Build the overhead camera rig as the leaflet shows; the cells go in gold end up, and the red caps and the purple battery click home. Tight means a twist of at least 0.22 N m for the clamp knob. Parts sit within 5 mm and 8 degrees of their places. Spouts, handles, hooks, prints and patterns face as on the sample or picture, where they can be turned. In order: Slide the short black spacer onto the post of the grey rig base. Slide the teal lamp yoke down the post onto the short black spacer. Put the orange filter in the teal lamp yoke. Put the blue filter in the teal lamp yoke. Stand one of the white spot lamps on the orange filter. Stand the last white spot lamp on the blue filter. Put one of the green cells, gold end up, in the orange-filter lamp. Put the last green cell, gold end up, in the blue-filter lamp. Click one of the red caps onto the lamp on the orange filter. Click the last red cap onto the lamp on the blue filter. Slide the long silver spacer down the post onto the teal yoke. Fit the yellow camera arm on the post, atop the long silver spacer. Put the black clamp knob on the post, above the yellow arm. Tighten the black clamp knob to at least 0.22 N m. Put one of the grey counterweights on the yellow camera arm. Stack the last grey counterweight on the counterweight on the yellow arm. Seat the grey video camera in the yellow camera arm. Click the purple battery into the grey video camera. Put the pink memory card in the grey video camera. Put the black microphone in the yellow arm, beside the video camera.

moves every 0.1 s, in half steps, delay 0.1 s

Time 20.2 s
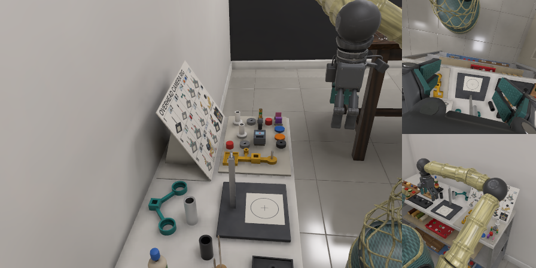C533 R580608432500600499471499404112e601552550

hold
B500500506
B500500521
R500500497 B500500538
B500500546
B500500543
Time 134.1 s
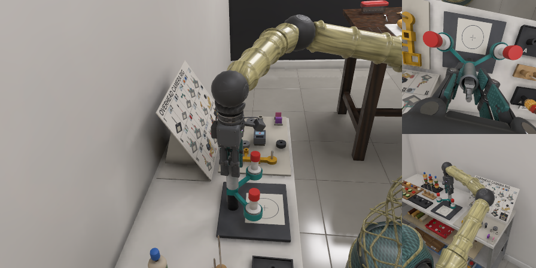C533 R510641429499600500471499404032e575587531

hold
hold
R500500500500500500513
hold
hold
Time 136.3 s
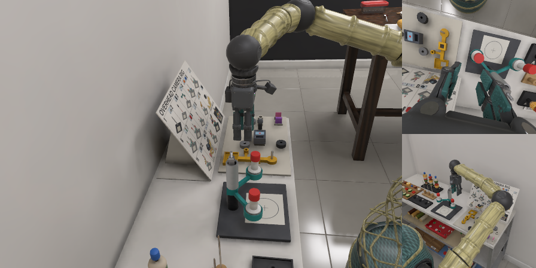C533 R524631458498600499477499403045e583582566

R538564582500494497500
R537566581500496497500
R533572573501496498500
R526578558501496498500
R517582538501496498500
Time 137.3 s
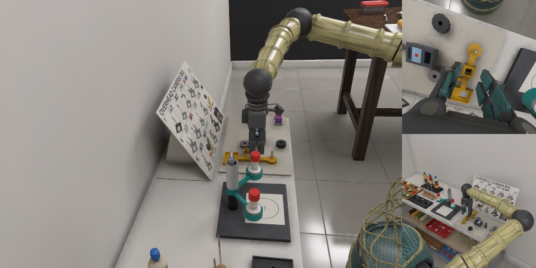C533 R535665483500600500483499402045e591596589

hold
hold
hold
R500514500
R500528500497500500500
R500540500
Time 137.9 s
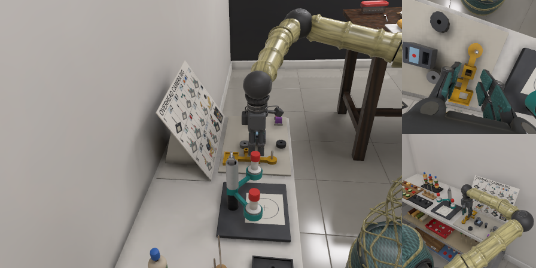C533 R535668483499600499483499402045e590598590

R500544500500500500500
R500538500
R500524500e497520500
R500512500
hold
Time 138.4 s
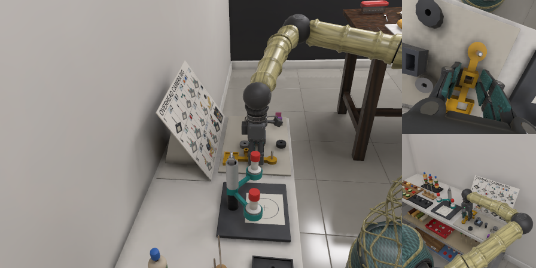C533 R535676483500600499483499402045e590603590

hold
R501498498500500500477
hold
hold
hold
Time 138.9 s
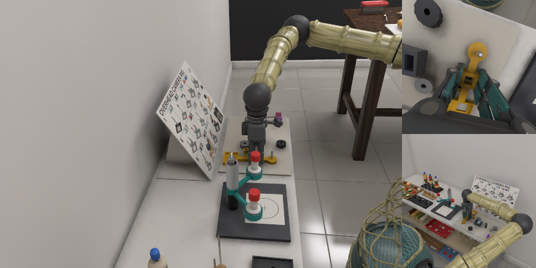C533 R535676483500600499483499402032e590603590

hold
hold
R500486500
R500466500500502500500
R500438500500516500500
R501420498500532500500
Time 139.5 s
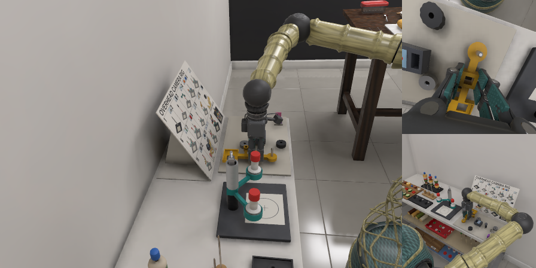C533 R535669483500600499478499402032e590599590

R500416500500550500500
R500426500500566500500
R498432499501572498500
R496434495501572498500e506460489
R488438486500572500500
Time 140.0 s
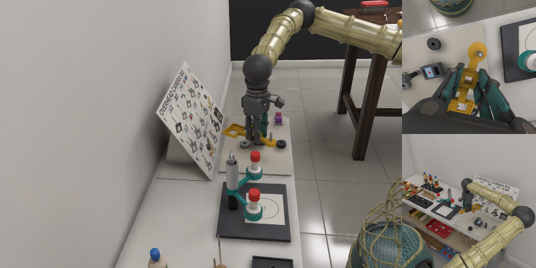C533 R535649483500600499428499431032e593586588

R481444478500574500500
R473450469500574500500
R467462460500572500500
R463470457500572500500
R460474457502572501500
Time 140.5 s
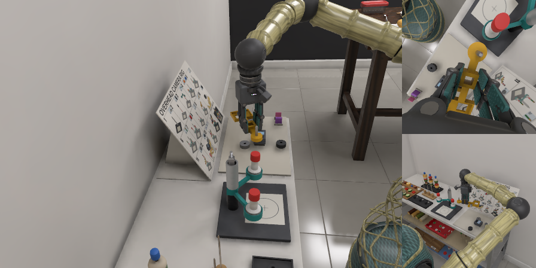C533 R527637474500600499400500492032e590576577

R462474454500572503500
R463474452499574502500
R466474452500574500500
R467474450500572500500
R473474447502572501500
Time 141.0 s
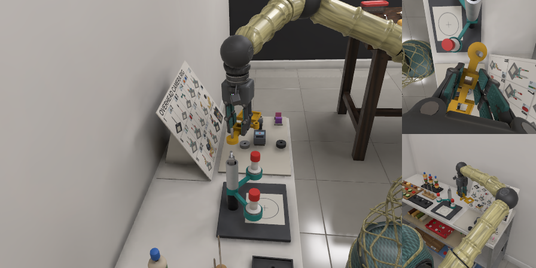C533 R517630462500600499417501556032e587568560

R476472446500574503500e493478437
R478474446500574503500e493480437
R480476444500572500500e497478435
R484474442500572500500
R489472439499572502500
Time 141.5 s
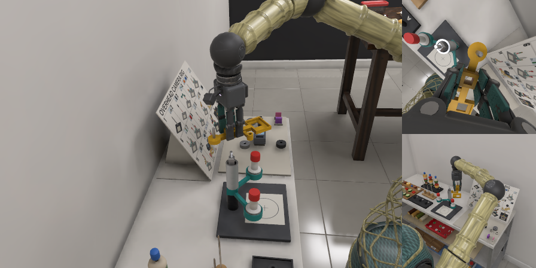C533 R511624447500600499472501596032e585562542

R492472434499566502500
R493472430500558500500
R497480435500538500500
R500492450502518501500
R499506474
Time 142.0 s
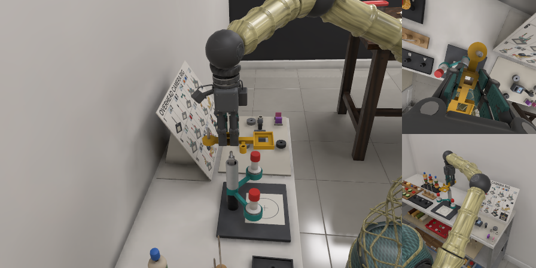C533 R510618430500600500515500599032e586559524

R499514492
hold
R502504501
R503498500
hold
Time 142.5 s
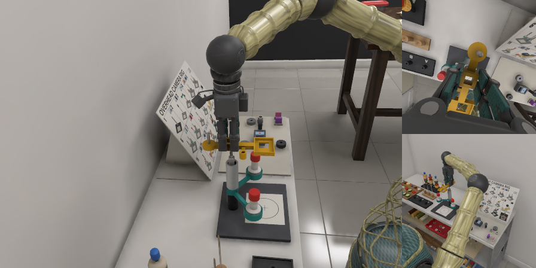C533 R510620429500600500515500599032e585560523

R500500500
hold
hold
hold
R501512498
R504526498
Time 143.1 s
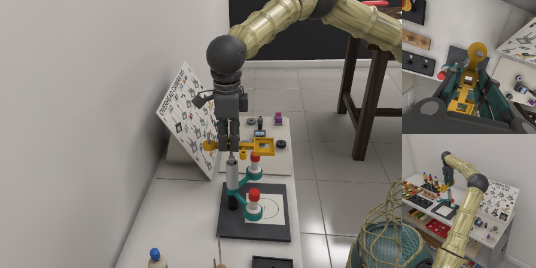C533 R510620429500600500515500599032e585560523

R505534496
R502534497499500502500
R501532498
R501530498
R501524498
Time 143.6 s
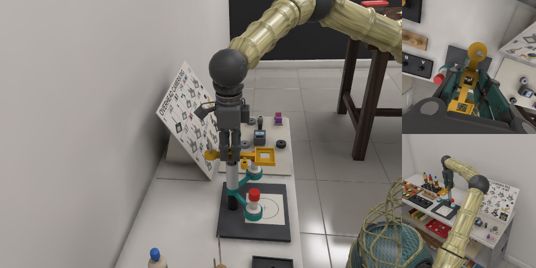C533 R510629429499600499515501599032e583563524

R501516498
R500508500
hold
hold
R501500498500500500512
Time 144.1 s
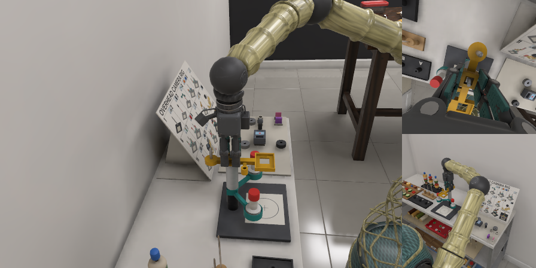C533 R510632429499600499515501599032e583564524

hold
hold
hold
hold
hold
R500486500
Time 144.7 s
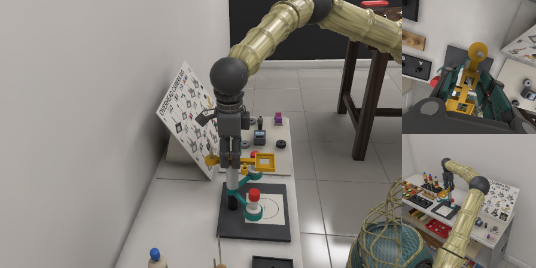C533 R510633429499600499515501599044e583564524

R500468500
R500450500
R502440501500500500506
R507438508
R513446520500496500500
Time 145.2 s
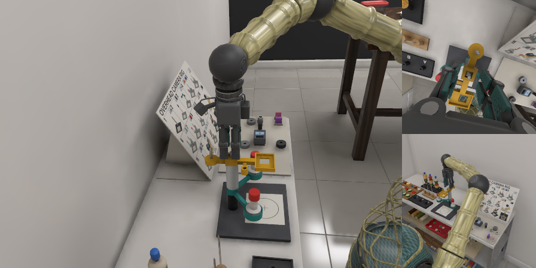C533 R510621429499600499515501599050e586559524

R524478538500486500500
R536512555500474500500
R546538568501458498500
R550548576501446498500
R552554577500438497500
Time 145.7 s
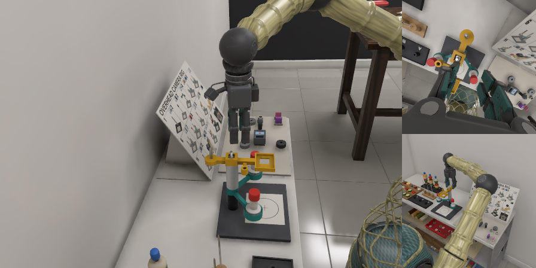C533 R519622442499600499491500600050e588558544

R554554578498436499500
R554554578501436498500
R554552578501436498500
R554554578501436498500
R552556580501436498500
